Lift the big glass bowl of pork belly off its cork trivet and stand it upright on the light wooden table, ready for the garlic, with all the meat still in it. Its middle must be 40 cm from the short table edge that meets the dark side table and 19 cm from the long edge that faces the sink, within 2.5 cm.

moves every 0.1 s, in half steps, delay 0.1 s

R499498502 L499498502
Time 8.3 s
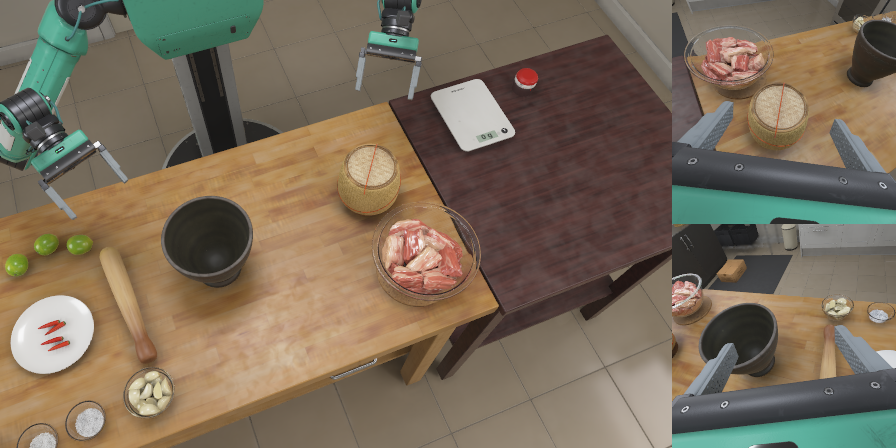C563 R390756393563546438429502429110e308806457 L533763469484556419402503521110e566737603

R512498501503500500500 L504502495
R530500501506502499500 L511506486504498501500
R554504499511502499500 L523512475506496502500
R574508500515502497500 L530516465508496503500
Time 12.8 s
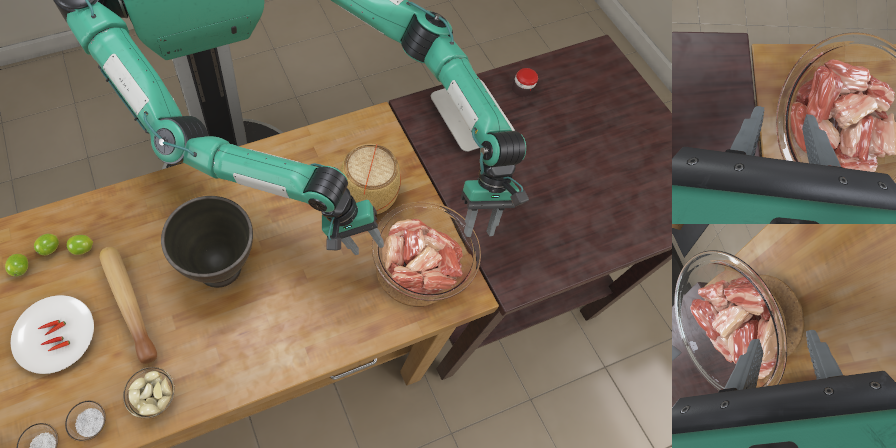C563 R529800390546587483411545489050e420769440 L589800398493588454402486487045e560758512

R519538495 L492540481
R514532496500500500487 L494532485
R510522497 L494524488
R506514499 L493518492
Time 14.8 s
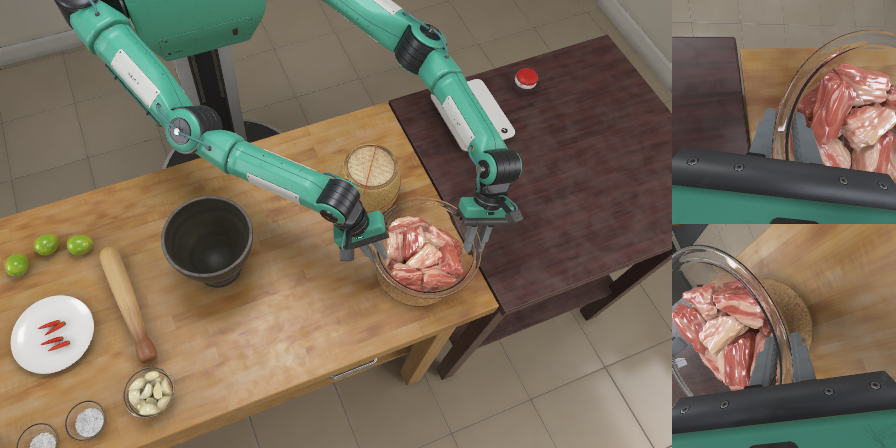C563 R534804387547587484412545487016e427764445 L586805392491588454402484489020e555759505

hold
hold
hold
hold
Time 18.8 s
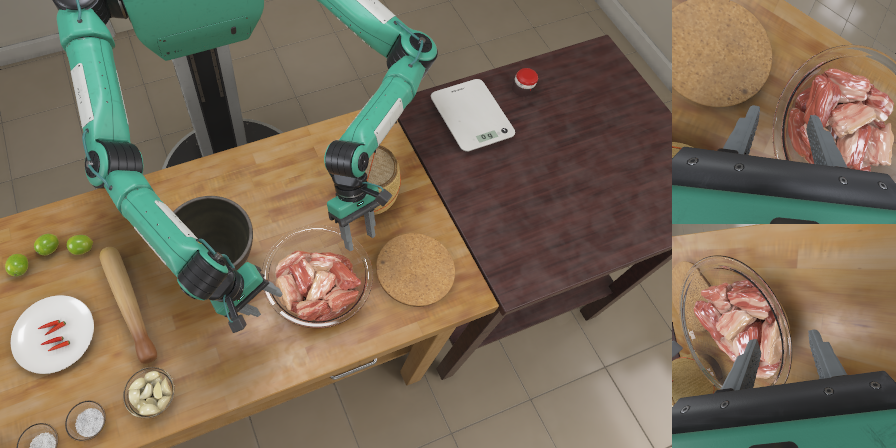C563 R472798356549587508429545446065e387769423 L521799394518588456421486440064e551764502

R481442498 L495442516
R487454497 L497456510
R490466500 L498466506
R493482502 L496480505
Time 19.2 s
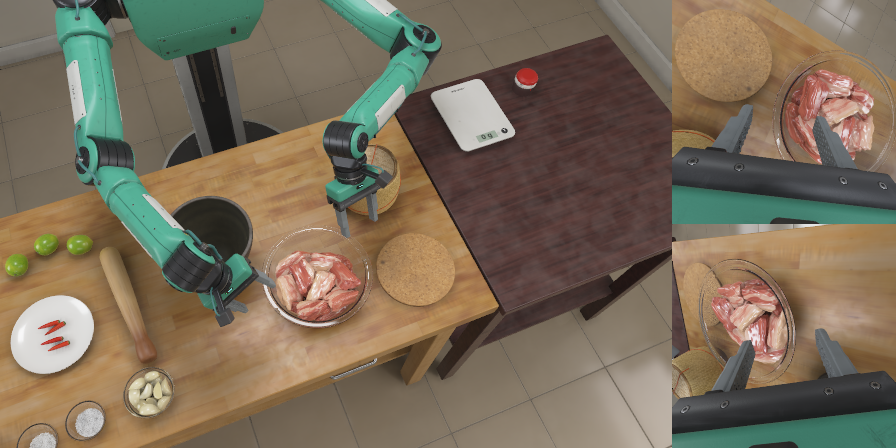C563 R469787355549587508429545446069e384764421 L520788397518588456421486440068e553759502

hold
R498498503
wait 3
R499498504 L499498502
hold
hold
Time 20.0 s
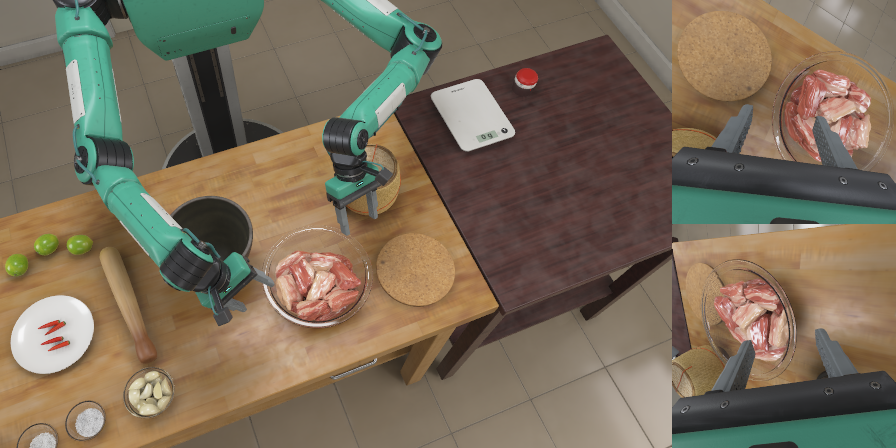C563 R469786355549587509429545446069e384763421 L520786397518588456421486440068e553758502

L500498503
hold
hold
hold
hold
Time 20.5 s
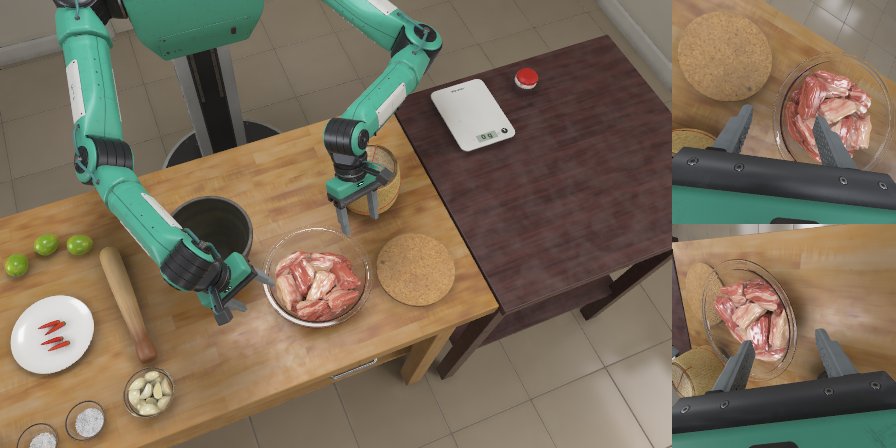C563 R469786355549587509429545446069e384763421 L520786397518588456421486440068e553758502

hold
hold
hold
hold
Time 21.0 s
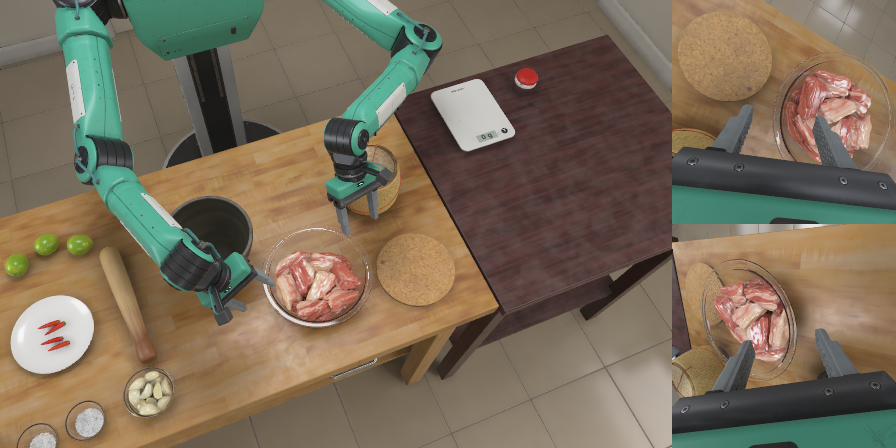C563 R469786355549587509429545446069e384763421 L520786397518588456421486440068e553758502

done
